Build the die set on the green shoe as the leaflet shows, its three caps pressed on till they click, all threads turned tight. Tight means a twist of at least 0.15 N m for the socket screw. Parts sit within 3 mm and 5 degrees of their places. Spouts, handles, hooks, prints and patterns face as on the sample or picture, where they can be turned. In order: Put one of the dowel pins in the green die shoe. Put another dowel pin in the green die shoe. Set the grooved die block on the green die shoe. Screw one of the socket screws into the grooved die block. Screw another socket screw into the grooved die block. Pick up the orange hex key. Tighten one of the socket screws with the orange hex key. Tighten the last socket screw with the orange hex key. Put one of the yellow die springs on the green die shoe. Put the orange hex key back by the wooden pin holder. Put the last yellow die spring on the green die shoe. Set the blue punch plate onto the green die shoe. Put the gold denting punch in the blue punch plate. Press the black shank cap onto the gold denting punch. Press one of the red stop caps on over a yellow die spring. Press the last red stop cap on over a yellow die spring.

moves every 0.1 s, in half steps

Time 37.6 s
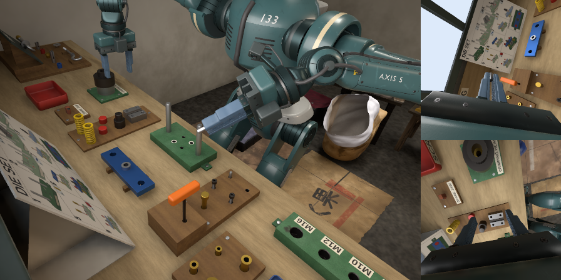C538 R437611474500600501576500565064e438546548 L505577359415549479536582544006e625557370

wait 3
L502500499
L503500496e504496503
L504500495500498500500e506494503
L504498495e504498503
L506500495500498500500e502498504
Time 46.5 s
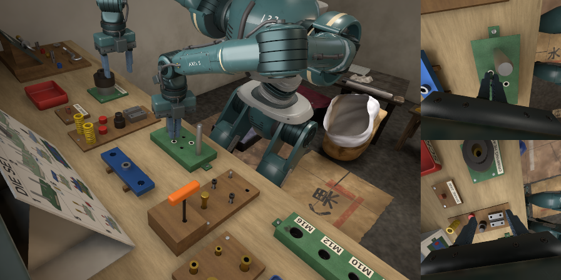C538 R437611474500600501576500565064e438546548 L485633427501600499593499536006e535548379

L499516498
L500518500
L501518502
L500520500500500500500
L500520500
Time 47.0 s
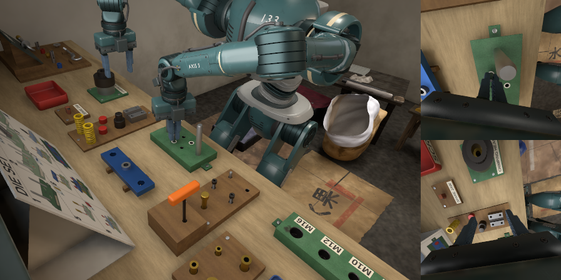C538 R438611474499600501576500565064e438546548 L485634426501600499593500536006e534549379

hold
hold
L500508500
L500502500500500500510
hold
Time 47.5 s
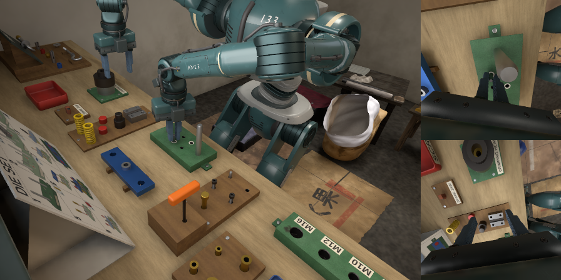C538 R437611474500600501576500565064e438546548 L485635426501600499593500536011e534549379

hold
hold
L500498500
L500490500
L500480500
L500476500e505480502
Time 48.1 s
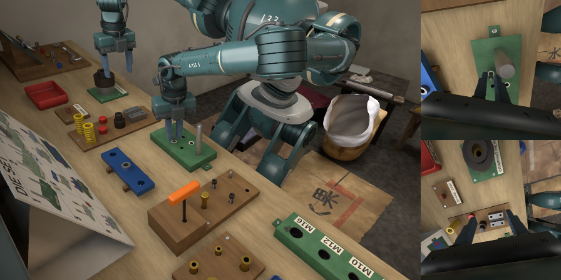C538 R437611474500600501576500565064e438546548 L485633426501600499593500536016e535548379

L500478500500500500484
L500488500
L500496500
hold
hold
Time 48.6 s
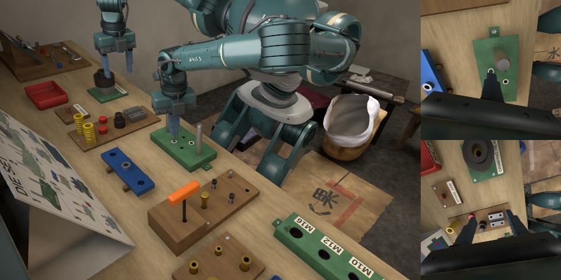C538 R437611474500600501576500565064e438546548 L485630426501600499593500536000e536546379

L500506500
L500512500
L500510500
L500506500
hold
hold
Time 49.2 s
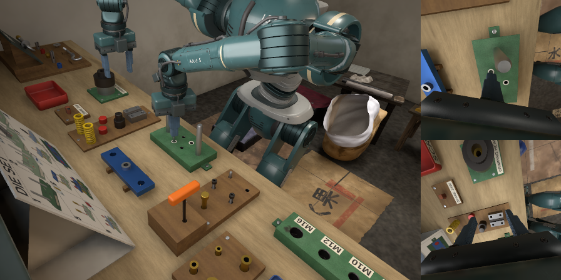C538 R437611474499600501576500565064e438546548 L485631426501600499593500536000e535546379

L504518498
L506528499
L506536499
L506542499
hold
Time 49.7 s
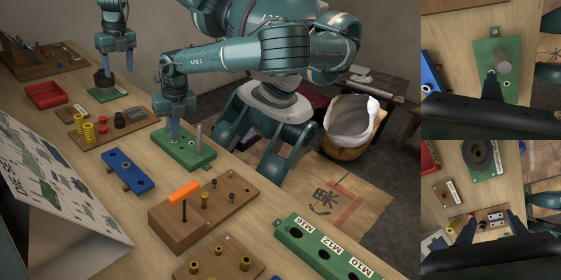C538 R438611474499600501576500565064e438546548 L485632426499600498593502536000e535547379

hold
hold
hold
L509540500
L510542502
L510544502
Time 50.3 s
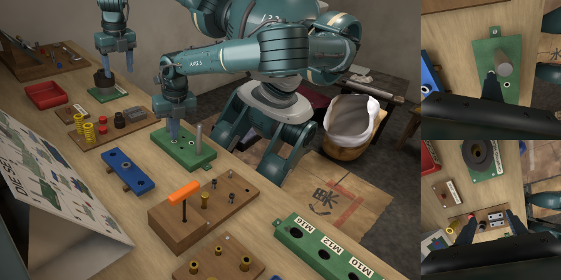C538 R438611474499600501576500565064e438546548 L485633426499600498593502536000e535547379

L509542500
L509544500
hold
hold
L512546501
L512548501
L513550502
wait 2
L514552502
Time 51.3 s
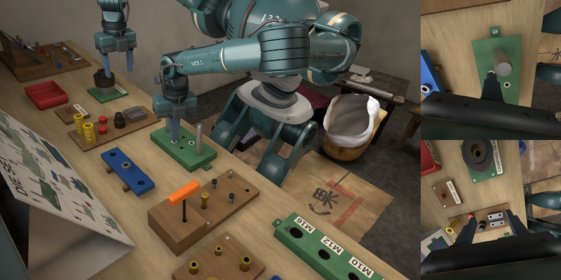C538 R438610474499600501576500565064e438546548 L485633426498600498593503536000e535547379

L515554503
L496502497500500500510
L496502497500500500505
hold
L504504503502500499500
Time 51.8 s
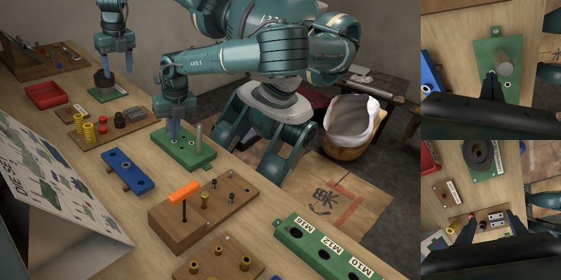C538 R437610474499600501576500564064e439546548 L484633426497600497593503536000e535547379

hold
hold
L506506503501500497500
L515508508502500495500
L518508509
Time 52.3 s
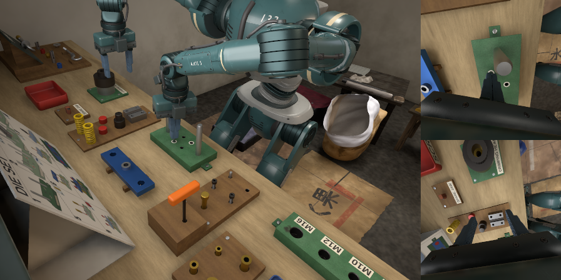C538 R437610474500600501576500565064e438546548 L485633426499600498593502537000e535548379

R500502500 L513508507503500496500
L508508503
hold
hold
L504506503
L501502502
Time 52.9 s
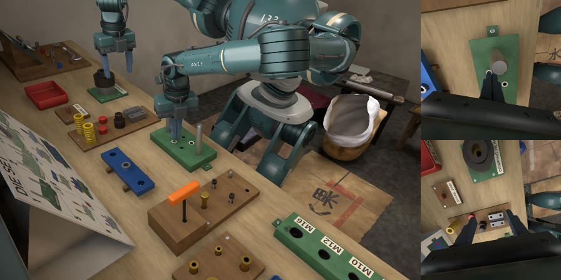C538 R437611474500600501576500565064e438546548 L486633427500600499593501537000e536548378

L500490500
R500502500 L501472497501504497522
R506510495 L499450480500528500500
R514524488 L499436460500560500500e535474482
R527548475 L502424443500586500500
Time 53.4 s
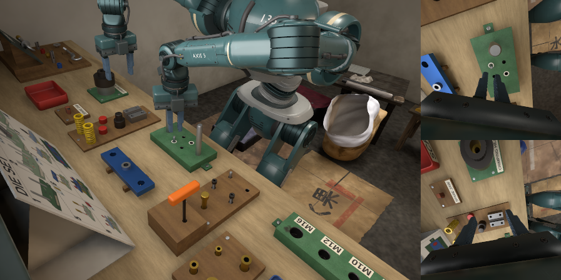C538 R438612473500600501576500564064e438546546 L486626424501600499597500523014e540544376

R540570464499500498500 L502416434500600500500
R543576462 L505418432500606500500
R539568466497500499500 L511426434500608500500e549490477
R530548475 L521450442500608500500e547496478
R519530485 L533474451500610500500e548510475
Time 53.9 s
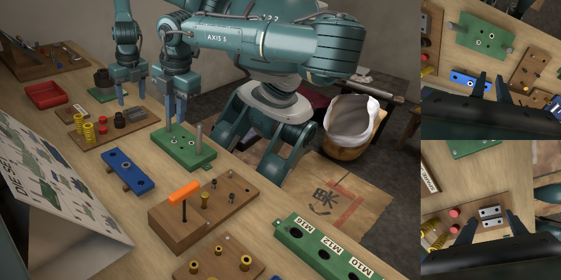C538 R448629465500600500576499564064e434549533 L487605407500600499576499435022e554541369

R507514492 L548508462500610500500e551524471
L559536471498608501500e557532471
R500500500 L569558477498608501500e563542470
L578572482500608500500e565550473
L582578484499606498500e571546477
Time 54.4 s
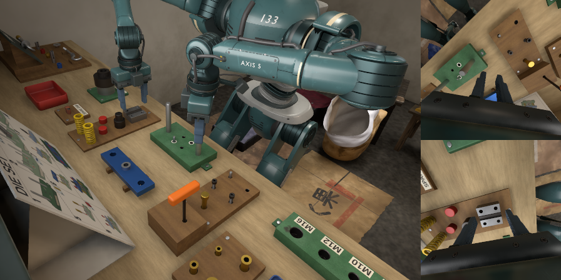C538 R450632463500600500576500564064e433550531 L504614398500600499476500403022e570551361

L580578485500604500500e575542484
L570568488500594500500
L558556490500578500500
L542540494500556500500
L527526495499536498500
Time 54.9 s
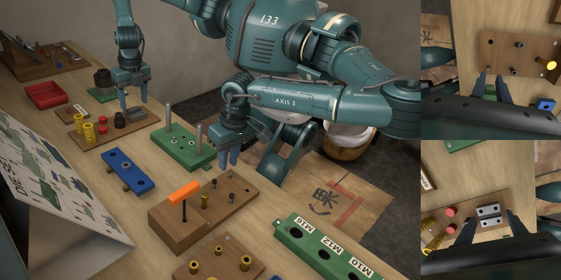C538 R450632463500600500576500564064e433550532 L522630394500600500414500448022e587561358

L514512497499518498500
L504504500500506500500
hold
hold
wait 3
L501512497
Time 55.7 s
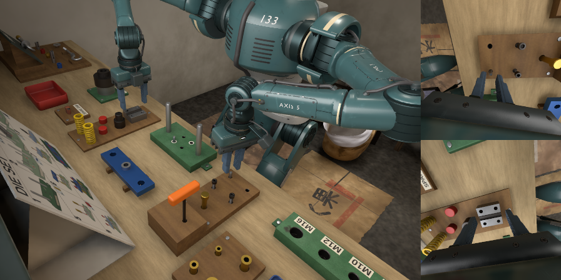C538 R450632463500600500576500564064e433550531 L523632394500600500410500456022e588561358

L501526497
L502530499
L501524502498500501478
L501514502
hold
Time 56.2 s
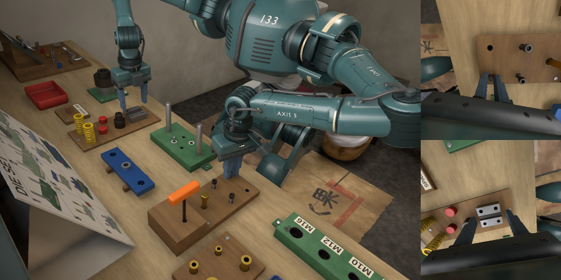C538 R450632463500600500576500564064e433550531 L524638394500600499410500456010e587564358

hold
hold
hold
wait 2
L499486498
L498470501e503480501
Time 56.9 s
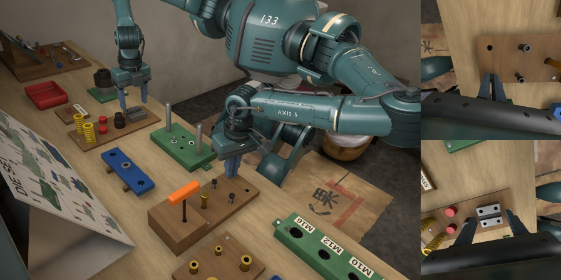C538 R450632463500600500576500564064e433550531 L524637394500600499410500455006e588564358

Re501494497 L496460513
L492462529
L484474556
L477490582
L468498598
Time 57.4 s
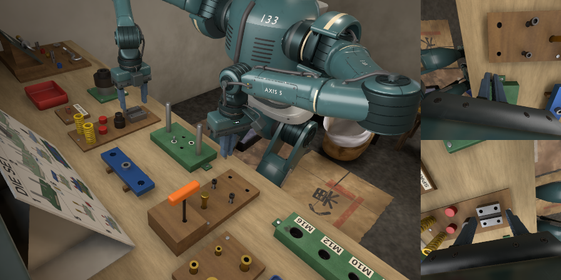C538 R450632463500600500576500564064e433549531 L521629405500600498410499455006e578559358

L458500601502500499500
L441504587
L428508565
L425510539e421502534
L431510515e448504525
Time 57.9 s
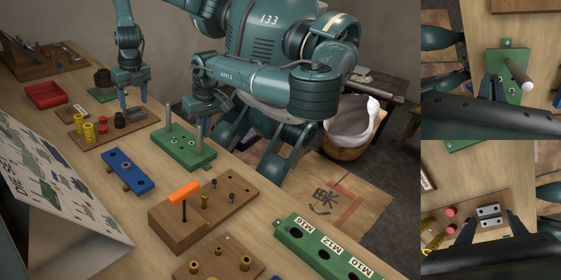C538 R449632463500600500576500564064e433549531 L503631426501600499411500455006e549560367

L449508502e470504516
L470506498e484506508
L486502498
hold
hold
hold
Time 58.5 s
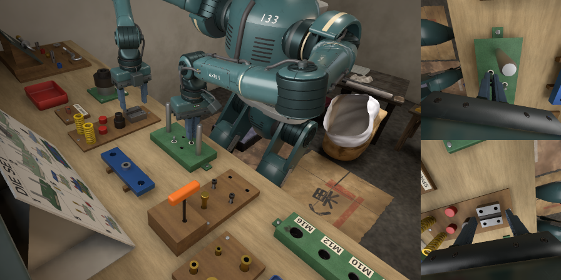C538 R450632463500600500577500564064e433549531 L497632426500600499410500455006e545561369

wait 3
L500504500
L500508500
L500512500
L500514500
L501518502
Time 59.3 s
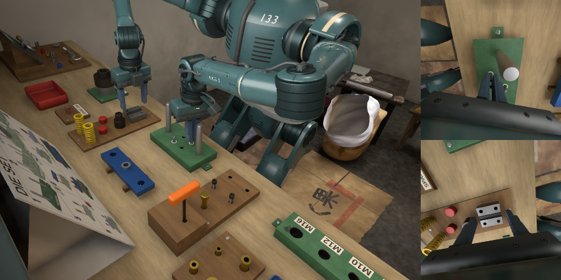C538 R450632463500600500576500564064e433549531 L497634426500600499410500455006e544562369

L500520500
L500520500
hold
hold
L502508499
L502504499500500500510
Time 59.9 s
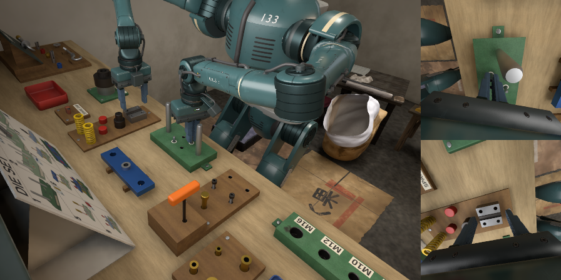C538 R450632463500600500577500564064e433549531 L497635426500600499410500455006e544563369

L502502499
hold
hold
L500498500
L500490500
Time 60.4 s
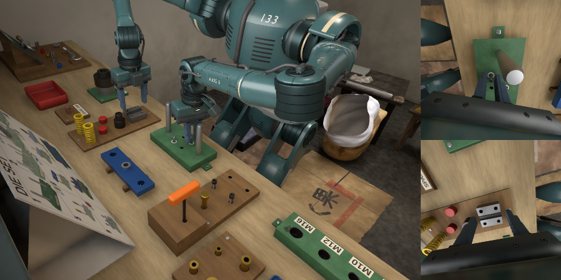C538 R450632463500600500576500564064e433549531 L498635426500600499410500455016e544563369

L500480500
L498476501
L500480500500500500484
L500488500
hold
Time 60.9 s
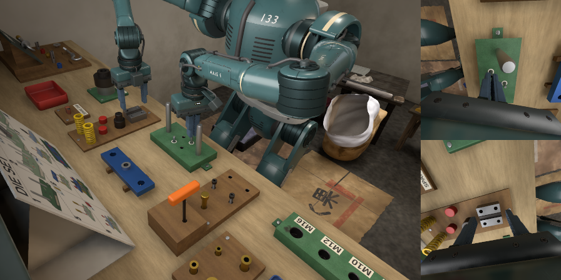C538 R450632463500600500577500564064e433549531 L497630426500600499410499455000e545561369

hold
hold
L500506500
L500512500
L499510498
